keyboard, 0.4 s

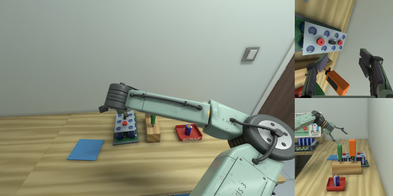R -121 341 485, -15 64 75, -35 -74 57, 80. Base. Camera 552, 0 52 85, 100 0 0

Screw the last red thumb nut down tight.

esc
